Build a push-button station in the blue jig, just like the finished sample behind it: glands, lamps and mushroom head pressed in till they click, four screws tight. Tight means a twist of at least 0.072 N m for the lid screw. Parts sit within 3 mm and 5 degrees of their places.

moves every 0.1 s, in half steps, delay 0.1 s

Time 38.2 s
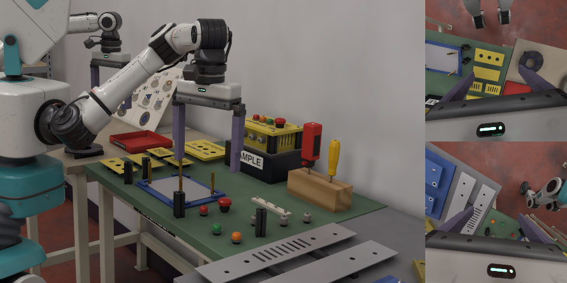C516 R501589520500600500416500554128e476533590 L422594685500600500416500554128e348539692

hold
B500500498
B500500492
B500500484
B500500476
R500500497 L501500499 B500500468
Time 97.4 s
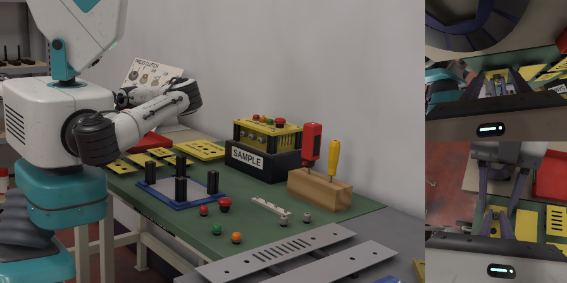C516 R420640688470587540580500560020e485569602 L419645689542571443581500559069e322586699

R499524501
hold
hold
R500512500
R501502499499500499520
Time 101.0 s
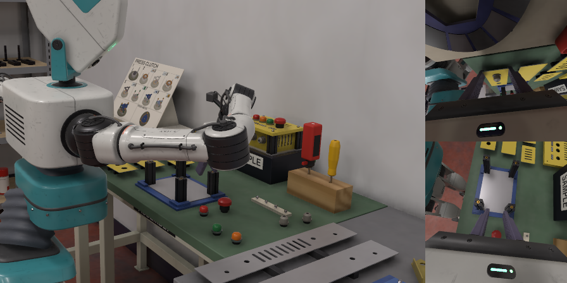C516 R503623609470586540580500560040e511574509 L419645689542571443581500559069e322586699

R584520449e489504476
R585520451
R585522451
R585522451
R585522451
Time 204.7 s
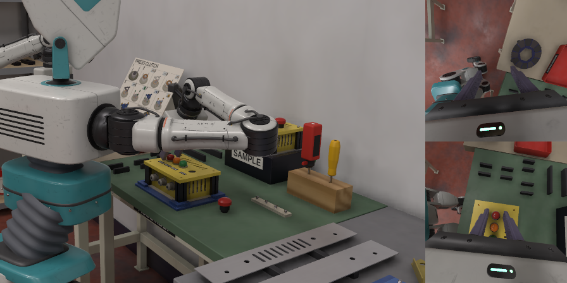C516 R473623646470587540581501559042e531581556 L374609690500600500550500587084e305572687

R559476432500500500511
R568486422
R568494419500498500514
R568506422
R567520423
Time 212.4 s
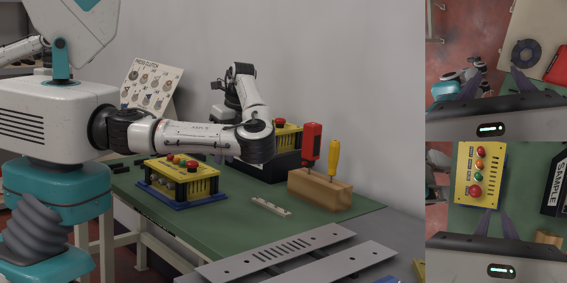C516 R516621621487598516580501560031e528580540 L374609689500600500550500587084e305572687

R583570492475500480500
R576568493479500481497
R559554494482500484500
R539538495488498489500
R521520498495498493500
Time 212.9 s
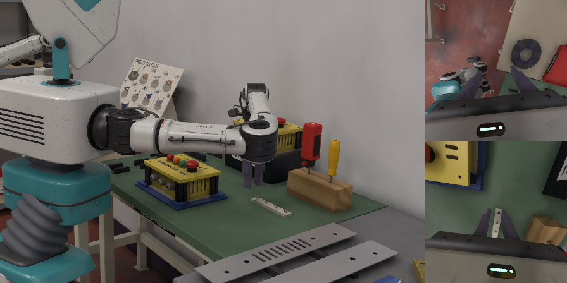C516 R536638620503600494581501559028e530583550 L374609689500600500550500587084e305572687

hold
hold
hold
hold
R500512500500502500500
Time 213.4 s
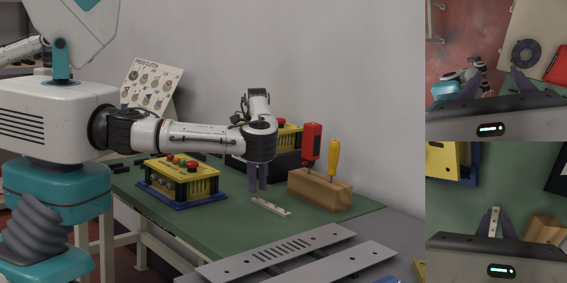C516 R539640619506599492580500560028e531583550 L374609689500600500550500587084e305572687

R501524499
R501524499
R500520500
hold
hold
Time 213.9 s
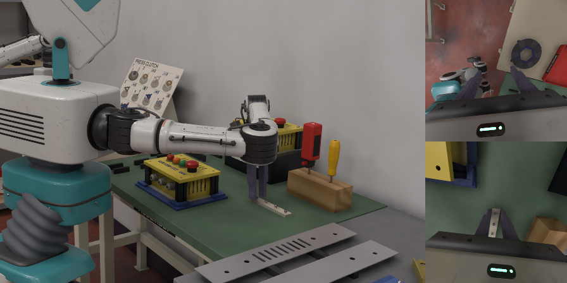C516 R539645619506599492581500559028e530585550 L374609689500600500550500587084e305572687

R500500500500500500473
hold
hold
hold
hold
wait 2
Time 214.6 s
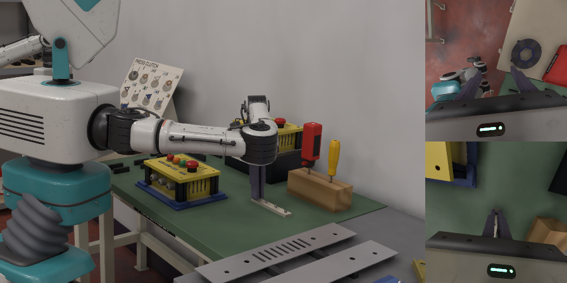C516 R539645619506599492581500559008e530585550 L374609689500600500550500587084e305572687

hold
R499478501
R496452502
R475436504
R448432507
R427436512e501474528
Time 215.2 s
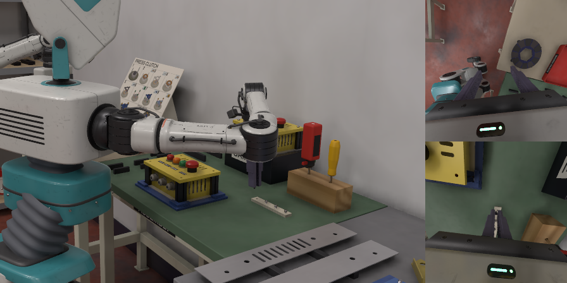C516 R535634620506600492581500559008e531583551 L374609689500600500550500587084e305572687

R414446514
R407462516e500470538
R407480516e499466537
R424492512e499472528
R447498508e499486518
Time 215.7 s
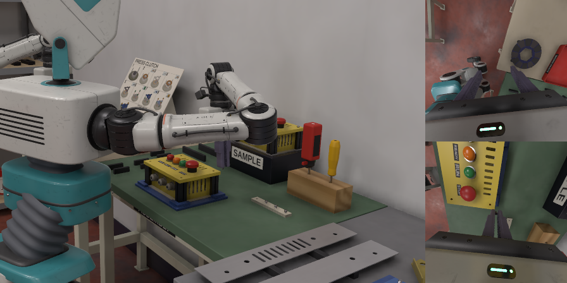C516 R511623624507599492581499559008e531575560 L374609689500600500550500587084e305572687

R472502504e499492510
Re500500503
R500500500
hold
hold
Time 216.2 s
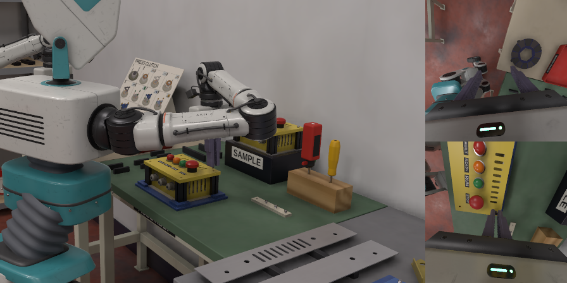C516 R506623625506599492581500559008e531573563 L374609689500600500550500587084e305572687

R500508500
R500514500
R500514500
R500512500
R500512500
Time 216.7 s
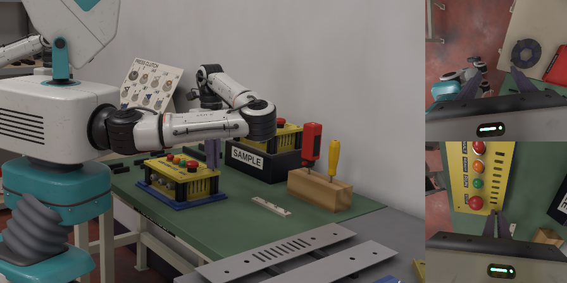C516 R506625625506599492581500559008e531574563 L374609689500600500550500587084e305572687

hold
hold
R500504500
R500496500
hold
R501496499
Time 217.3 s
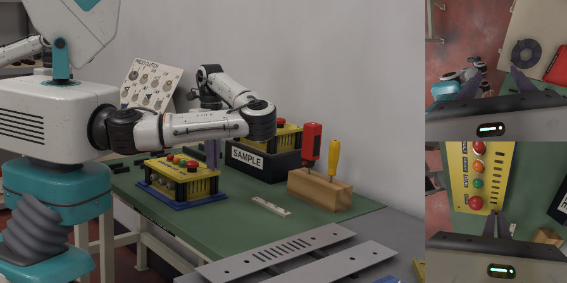C516 R506625624506599492581500559008e531574563 L374609689500600500550500587084e305572687

R501502499
R500508500
R500510500
R500510500
R501512501
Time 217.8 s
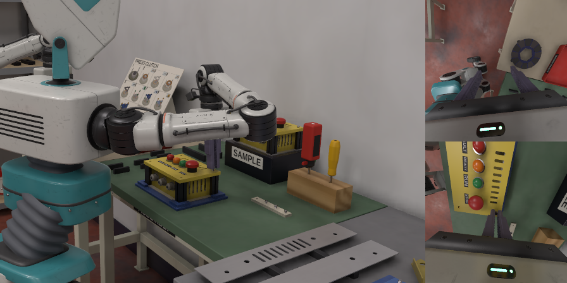C516 R506625624506599492581500559008e531574562 L374609689500600500550500587084e305572687

hold
hold
R500504500
R500496500
R499494501
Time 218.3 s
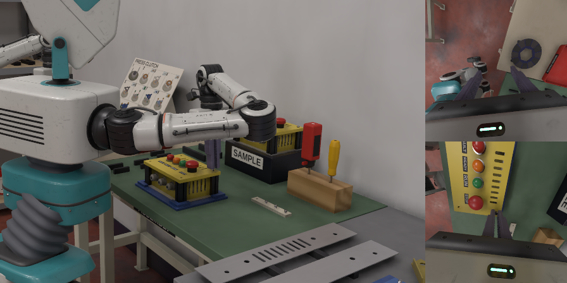C516 R506625624506599492581500559008e531574562 L374609689500600500550500587084e305572687

R496496504
R497504503
R500508503
R500510500
R500510500
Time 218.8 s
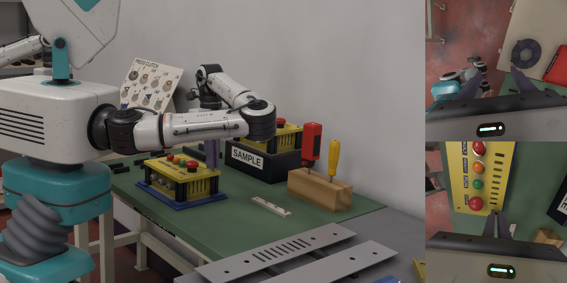C516 R506625625506599492581500559008e531574563 L374609689500600500550500587084e305572687

R500512500
hold
hold
R500504500
R500496500
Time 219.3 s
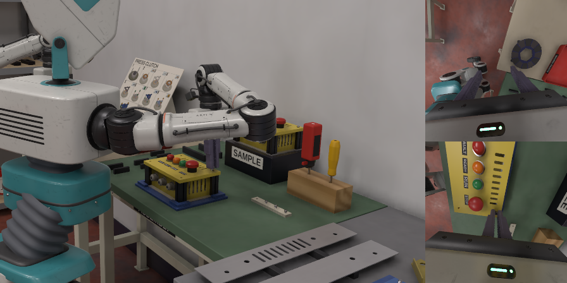C516 R506625625506599492581500559008e531574563 L374609689500600500550500587084e305572687

R503494500
R504496498
R503504500
R501508501
R500510500
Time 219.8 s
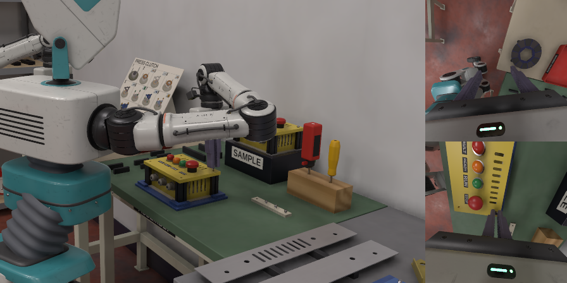C516 R506625625506599492581500559008e531574563 L374609689500600500550500587084e305572687

R500510500
hold
R500512500
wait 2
R500504500
R499496499
R497494497
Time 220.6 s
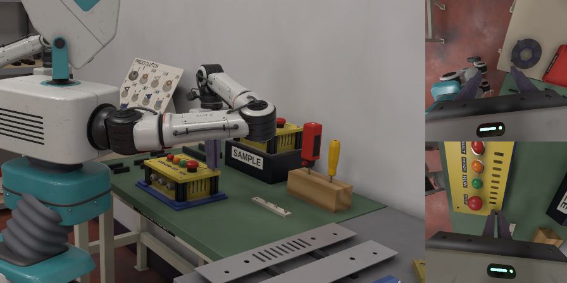C516 R506625625506599492581500559008e531574563 L374609689500600500550500587084e305572687

R497496497
R499504499
R499508499
R500510500
R500510500
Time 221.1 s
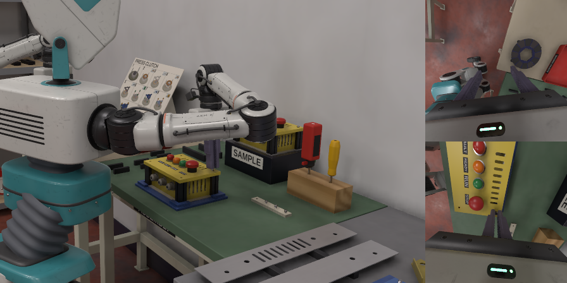C516 R506625624506599492581500559008e531574563 L374609689500600500550500587084e305572687

hold
R500512500
hold
hold
R500504500
R500496500
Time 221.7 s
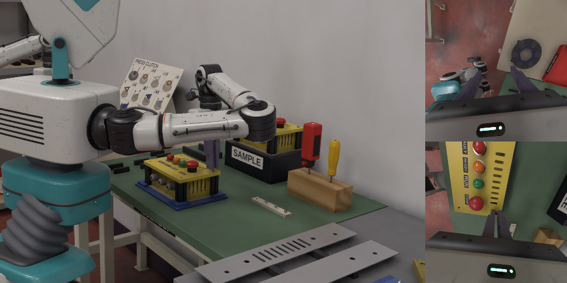C516 R506625624506599492581500559008e531574563 L374609689500600500550500587084e305572687

R501494499
R506496497
R504504498
R501508499
R500510500
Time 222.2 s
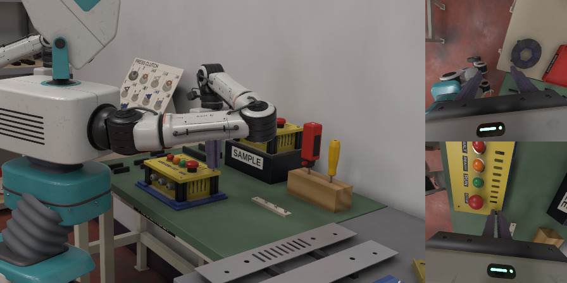C516 R506625624506599492581500559008e531574562 L374609689500600500550500587084e305572687

R500510500
hold
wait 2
R501500501500500500516
hold
hold
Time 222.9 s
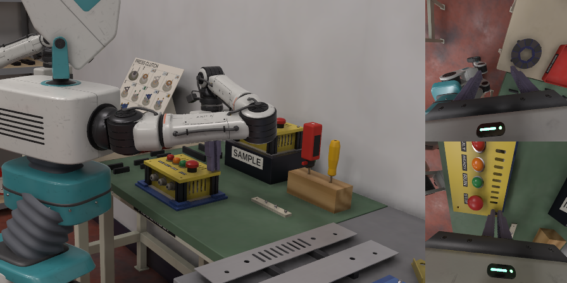C516 R506627624506599491581501559008e531575562 L374609689500600500550500587084e305572687

hold
hold
hold
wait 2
R500474500e499482499
R507456498e497474497
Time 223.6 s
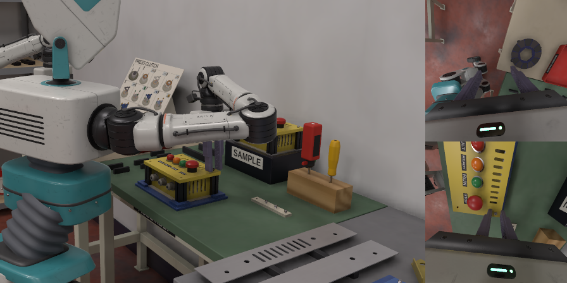C516 R506626624506599491581501559024e531575562 L374609689500600500550500587084e305572687

R535478488e499492477
R565514478500500500503e501514455
R579536472e499520448
R579544472
R579546472
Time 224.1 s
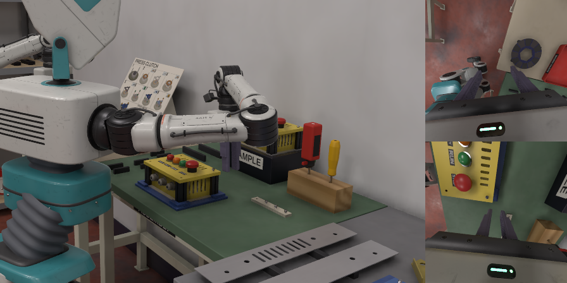C516 R521626619505600492581501559024e531574554 L374609689500600500550500587084e305572687

R581546473
R577544475
R570540477
R554530482
R538520488
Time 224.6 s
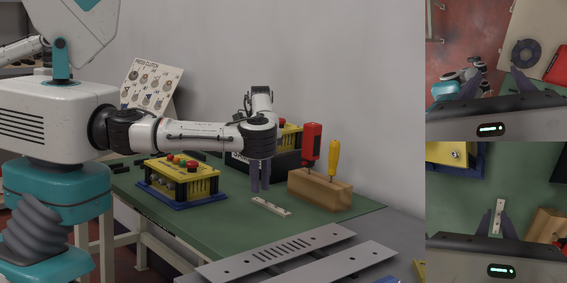C516 R542638612505600492581501559027e529580544 L374609689500600500550500587084e305572687

R518510495
hold
R500500500
hold
hold
R499510501500498500500
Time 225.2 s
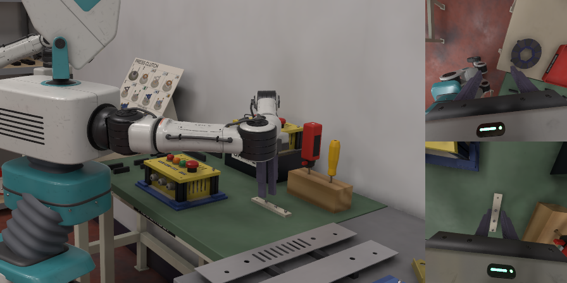C516 R545640611506599492581500559027e529580543 L374609689500600500550500587084e305572687

R497522500
R499524499
R499518499
R500510500
hold
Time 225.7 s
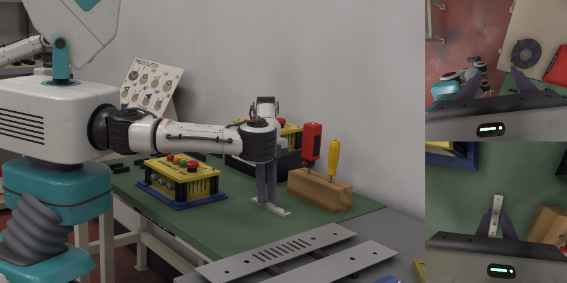C516 R545645611506599492580500560027e529581543 L374609689500600500550500587084e305572687

R500500500
R500500500500500500473
hold
hold
hold
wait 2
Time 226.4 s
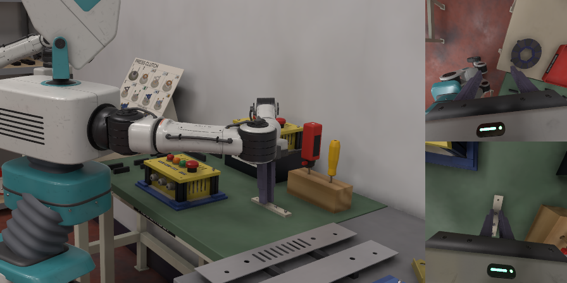C516 R545645611506599492580500560008e529582543 L374609689500600500550500587084e305572687

hold
hold
R493480505
R485462511
R463454529
R441454544e508482545
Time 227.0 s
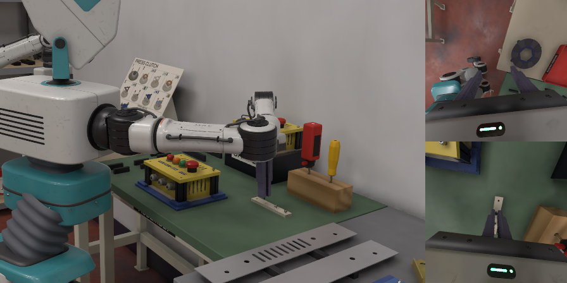C516 R542640613506600492580500560008e529581543 L374609689500600500550500587084e305572687

R432454551e508478553
R430454553e506476559
R428456553
R426460555
R424466558
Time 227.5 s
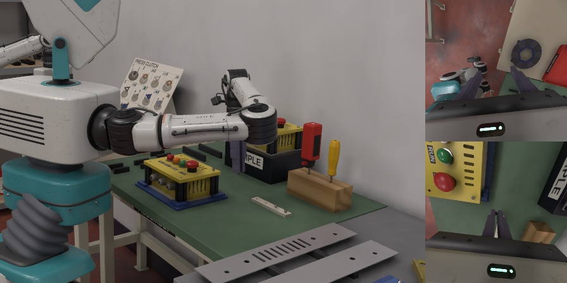C516 R523627627506599492580500560008e531575558 L374609689500600500550500587084e305572687

R422474559e489466574
R422482559e484458572
R421488560e480470576
R421498560e476482580
R421504560
